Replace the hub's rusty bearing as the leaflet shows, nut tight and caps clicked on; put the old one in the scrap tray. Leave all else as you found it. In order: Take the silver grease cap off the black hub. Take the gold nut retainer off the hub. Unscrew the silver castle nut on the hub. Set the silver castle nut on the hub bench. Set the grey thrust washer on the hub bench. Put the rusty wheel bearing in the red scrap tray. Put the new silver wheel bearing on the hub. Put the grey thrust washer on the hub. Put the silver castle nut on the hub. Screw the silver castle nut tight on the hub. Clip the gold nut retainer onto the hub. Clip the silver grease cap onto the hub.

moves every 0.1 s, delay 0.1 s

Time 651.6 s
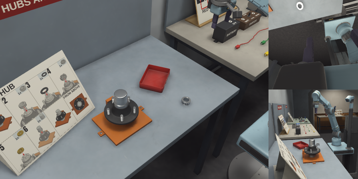C544 R578633479499600501578500563072e643629464

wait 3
R500501500e505493500
Re508488499
Re509486499
Re509486499
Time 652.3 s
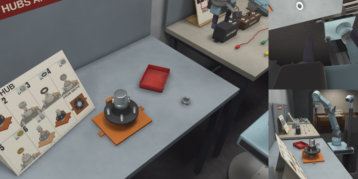C544 R578633479499600501578500563072e645627464

Re509484499
Re510482498
Re510480498
Re510479498
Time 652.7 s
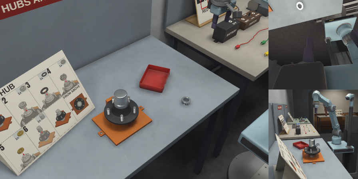C544 R578633479499600501578500563072e649620463

R501500500e510478498
R501500500e509477498
Re508477499
Re507477499
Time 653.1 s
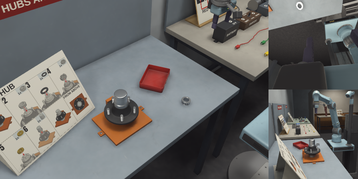C544 R578633479499600500578501563072e653610462

Re507477499
Re506477499
Re505477499
Re504478499
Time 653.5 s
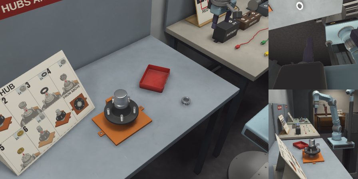C544 R578633479499600500578501563072e656600462

Re504478499
Re503478499
Re502478500
Re502478500
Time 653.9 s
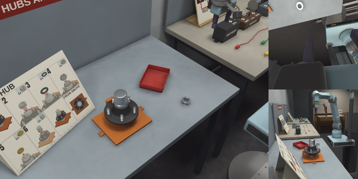C544 R578633479499600500578501563072e657591461

R501500500e501478500
Re501479500
Re500480500
R500499500e499480500
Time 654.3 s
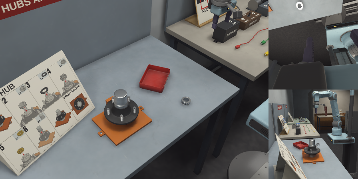C544 R578633479499600500578501563072e658581461

Re498480500
Re498481500
Re498485500
Re498488501
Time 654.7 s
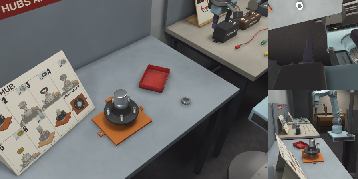C544 R578633479499600500578501563072e657573461

Re499491501
R500499500
Re499495500
hold
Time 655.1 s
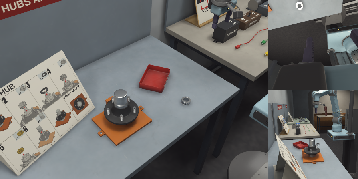C544 R578633479499600500578501563072e657569462

hold
hold
hold
B500502500
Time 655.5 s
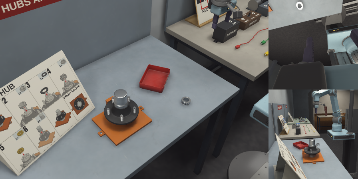C544 R578633479499600500578501563072e656568462

B500510500
B500524500
B499539500
B499549501
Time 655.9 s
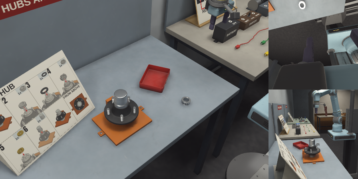C544 R573633475499600500578501563072e653568459

B499555501
B499556501
B499551500
B499543500
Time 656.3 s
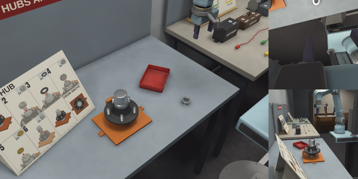C544 R554633458499600501577501563072e636568444

B500526500
hold
hold
hold
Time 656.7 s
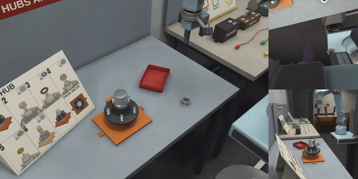C544 R547633453499600501577500563072e626568436

hold
hold
hold
hold
